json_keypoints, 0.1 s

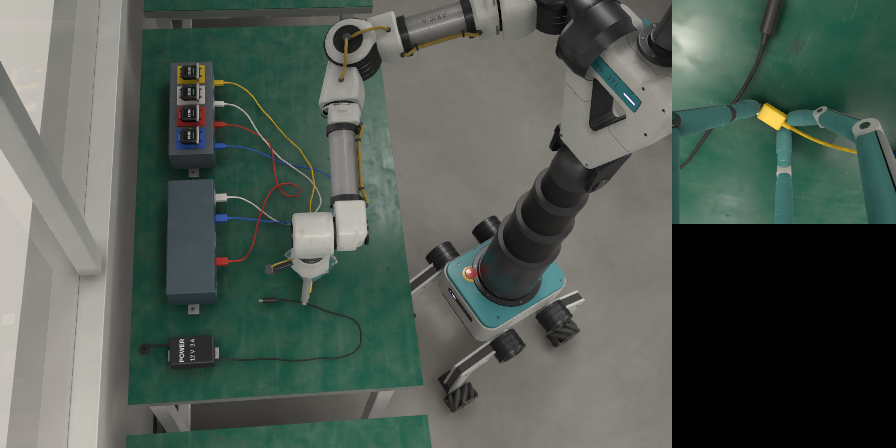R 587 -122 16, -6 -9 -99, -62 -78 11, 23, tips 0 -34 199, 9 5 200, -8 5 200. Base. Camera 941 398 1544, -28 -35 -89, -85 52 6
{"arm": {"points": [594.2, -112.0, 135.8, 600.0, -105.6, 14.2, 573.6, -138.9, 18.7], "thumb": [0.0, -33.5, 199.0], "index": [8.6, 5.1, 199.6], "middle": [-8.4, 5.0, 199.6]}, "base": [0.0, 0.0, 0.000]}

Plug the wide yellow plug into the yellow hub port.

{"arm": {"points": [593.4, -113.0, 133.6, 597.7, -108.3, 12.3, 574.1, -138.1, 16.3], "thumb": [0.0, -31.6, 199.0], "index": [5.4, 3.0, 198.8], "middle": [-5.1, 2.9, 198.7]}, "base": [0.1, 0.0, 0.000]}
